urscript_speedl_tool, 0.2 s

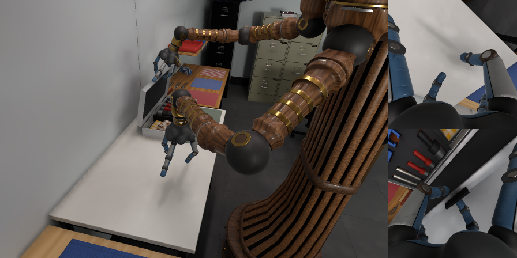R -177 506 1443, -42 90 9, -88 -43 19, 29, tips 0 -24 179, 146 0 158, 0 25 179, -146 0 158. L -27 665 825, 0 100 0, 92 0 -39, 59, tips 0 40 179, 144 0 160, 0 -39 179, -146 0 158. Base. Camera 1640, 3 53 85, 100 -6 0

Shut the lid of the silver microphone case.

speedl(in_tool([-0.003, -0.078, -0.024, -0.17, -0.03, -0.01]), a=5) # right
rq_move(219) # right
set_thumb([0.000, 0.000, 0.000]) # right
set_index([0.000, 0.000, 0.000]) # right
set_middle([0.000, 0.000, 0.000]) # right
set_ring([0.000, 0.000, 0.000]) # right
speedl(in_tool([0.000, 0.000, 0.000, 0.00, 0.00, 0.00]), a=5) # left
rq_move(178) # left
set_thumb([0.000, 0.000, 0.000]) # left
set_index([0.000, 0.000, 0.000]) # left
set_middle([0.000, 0.000, 0.000]) # left
set_ring([0.000, 0.000, 0.000]) # left
set_base([0.000, 0.000, 0.00])
